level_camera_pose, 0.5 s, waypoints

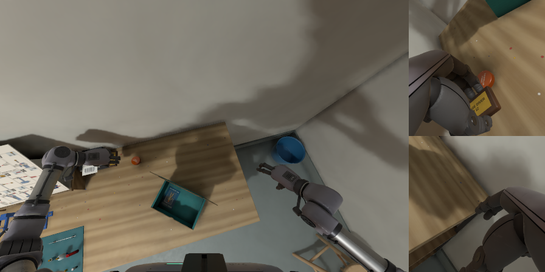R 300 698 62, -8 99 8, -64 -11 76, 96, tips 15 -13 123, 26 105 124, 5 106 125, -11 40 67, -27 38 59. L -490 768 150, -1 99 13, -99 1 -16, 35, tips 15 -21 124, 23 -71 125, 5 -71 125, -12 -41 58, -27 -38 54. Base. Head 0 69. Camera 851, 0 93 36, 100 0 0
R575674265492599508436489576096t500500500i500500500m500500500r500500500l500500500 L377692287499599513401501484035t500500500i500500500m500500500r500500500l500500500 B500500500 E500500

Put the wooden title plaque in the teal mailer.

L378684287499599513401501484021t501486497i499508498m500508498r500499498l500498497
